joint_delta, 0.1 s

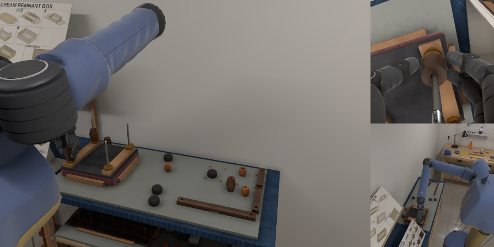R joints 101 2 -116 106 -62 3 123, 603 161 132, 0 1 -100, 35 94 1, 40, tips 0 -32 177, 15 30 178, -15 31 179. Torso joints 844. Base. Camera -352 -666 801, 87 27 -41, 30 -95 1

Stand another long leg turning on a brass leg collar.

R500500500500500500500506t500497500i500504500m500503500 B500500500
